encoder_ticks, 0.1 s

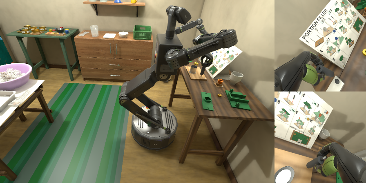R joints 122 10 -101 125 82 -90 130, 355 11 938, 2 3 -100, 96 -26 1, 19, tips 15 29 124, 24 64 125, 6 61 126, -10 43 56, -22 42 51. L joints 66 76 -39 80 95 -82 -26, 480 489 971, 0 0 -100, -89 46 0, 20, tips 15 -29 124, 24 -63 125, 6 -63 125, -10 -41 57, -22 -41 52. Torso joints 309. Base. Camera -180 -1146 1476, -2 80 -60, 100 5 3
3434,2159,897,3470,2983,1025,3523,19,15,29,124,24,64,125,6,61,126,-10,43,56,-22,42,51,2798,2913,1602,2961,3135,1112,1754,20,15,-29,124,24,-63,125,6,-63,125,-10,-41,57,-22,-41,52,309,0,0,2048

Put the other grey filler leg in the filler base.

3405,2146,866,3483,2940,1034,3558,4,16,44,120,22,56,123,6,55,123,-10,43,56,-22,41,51,2802,2943,1624,3042,3201,1061,1740,5,16,-44,119,23,-56,123,6,-57,122,-10,-42,57,-21,-41,52,309,0,0,2048
